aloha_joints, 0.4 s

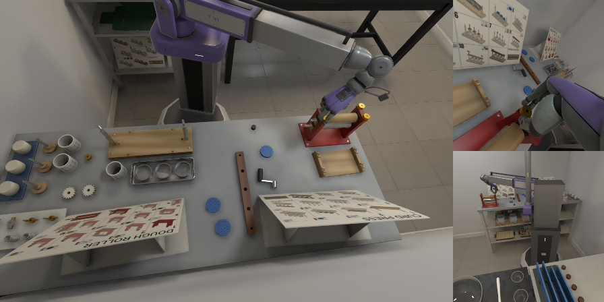R joints -71 93 311 -33 -110 114, 394 675 1038, 0 0 -100, 65 -76 0, 19, tips 14 28 122, 24 61 123, 6 62 122, -8 28 64, -17 31 56. Torso joints 696. Base. Camera 933 317 1705, -44 -1 -90, -16 98 7
[-1.235, 1.627, 0.311, -0.583, -1.923, 1.982, 0.21, 0.014, 0.028, 0.122, 0.024, 0.061, 0.123, 0.006, 0.062, 0.122, -0.008, 0.028, 0.064, -0.017, 0.031, 0.056, 0.696, 0.000, 0.000, 0.000]

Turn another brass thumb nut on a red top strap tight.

[-1.244, 1.631, 0.252, -0.642, -1.609, 1.524, 0.25, 0.014, 0.025, 0.121, 0.024, 0.065, 0.123, 0.006, 0.065, 0.122, -0.009, 0.028, 0.064, -0.016, 0.031, 0.057, 0.696, 0.000, 0.000, 0.000]
